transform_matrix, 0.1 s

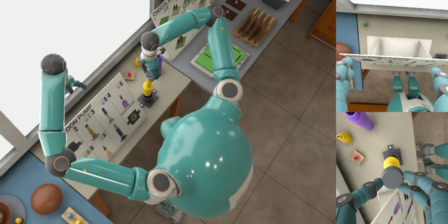R 395 -170 233, 1 0 -100, -98 17 -1, 28, tips 0 -23 145, 12 26 147, -12 19 145. L 497 178 375, 0 0 -100, 0 -100 0, 126, tips 0 75 145, 12 -74 147, -12 -74 147. Base. Camera -76 444 1466, 21 -38 -90, -80 -60 6
right matrix: -0.175 -0.984 0.014 0.395 -0.985 0.175 0.002 -0.170 -0.005 -0.014 -1.000 0.233; gripper: 0.028; thumb: 0.000 -0.023 0.145; index: 0.012 0.026 0.147; middle: -0.012 0.019 0.145
left matrix: 1.000 0.001 0.000 0.497 0.001 -1.000 0.000 0.178 0.000 0.000 -1.000 0.375; gripper: 0.126; thumb: 0.000 0.075 0.145; index: 0.012 -0.074 0.147; middle: -0.012 -0.074 0.147
base: 0.000 0.000 0.000

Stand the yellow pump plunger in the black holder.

right matrix: -0.173 -0.985 0.009 0.395 -0.985 0.173 0.002 -0.170 -0.004 -0.008 -1.000 0.225; gripper: 0.013; thumb: 0.000 -0.005 0.138; index: 0.012 0.007 0.141; middle: -0.012 0.012 0.143
left matrix: 1.000 0.001 0.001 0.497 0.001 -1.000 0.000 0.178 0.001 0.000 -1.000 0.376
